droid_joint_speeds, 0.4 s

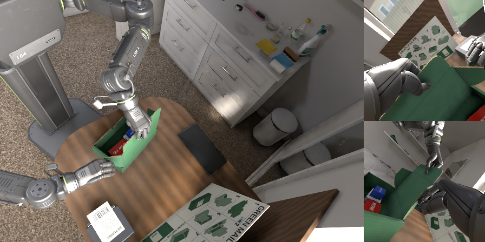R joints 48 48 -53 81 141 -42 -82, 592 -153 153, 29 63 -72, 30 66 69, 0, tips 12 37 104, 18 43 106, 4 43 105, -10 43 103, -23 44 92. L joints 98 16 -96 86 57 -65 67, 618 -37 242, 14 -3 -99, -97 22 -15, 0, tips 13 -33 103, 17 -43 106, 5 -41 103, -10 -38 102, -23 -40 92. Torso joints 733. Base. Camera 787 -272 888, -11 51 -86, 81 55 22

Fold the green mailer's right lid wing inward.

[-0.14, 0.13, -0.21, 0.66, -0.34, 1.16, 0.42, 1.00, 0.000, 0.000, 0.000, 0.000, 0.000, 0.000, 0.000, 0.000, 0.000, 0.000, 0.000, 0.000, 0.000, 0.000, 0.000, 0.00, 0.00, 0.00, -0.01, 0.00, 0.00, 0.00, 0.99, 0.000, 0.000, 0.000, 0.000, 0.000, 0.000, 0.000, 0.000, 0.000, 0.000, 0.000, 0.000, 0.000, 0.000, 0.000, -0.001, 0.000, 0.000, 0.000]
